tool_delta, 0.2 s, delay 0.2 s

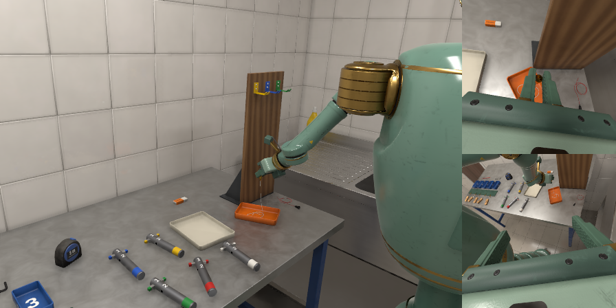R 619 179 1019, -81 56 14, 24 11 96, 110. L 131 480 1210, -43 64 64, 83 -1 56, 13. Camera 1509, 1 32 95, 100 -4 0

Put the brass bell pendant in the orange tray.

R500500500 L447500544500498500494
